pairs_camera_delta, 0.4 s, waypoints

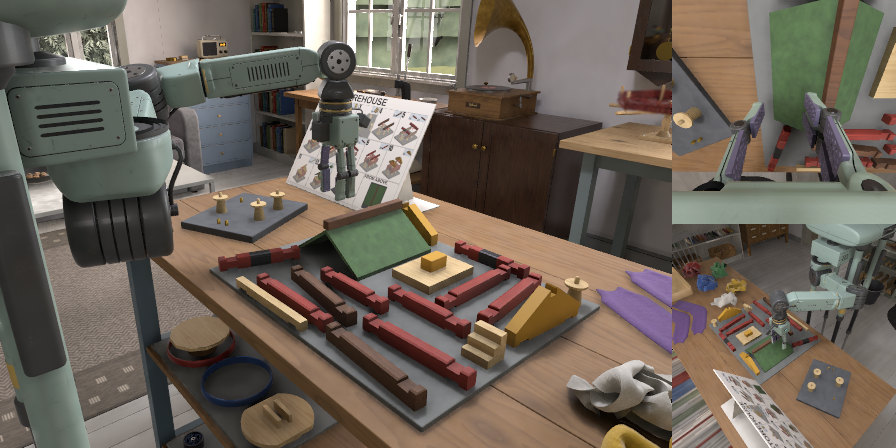R -2 -76 1061, 0 93 37, 63 29 -72, 50. Base. Camera 1253, 0 -93 -37

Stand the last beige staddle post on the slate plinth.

position x=+122 y=+28 z=-72 rotation rx=-0.2 ry=+0.1 rz=-0.2 | base forward=+0 left=+0 turn_left=+0.0
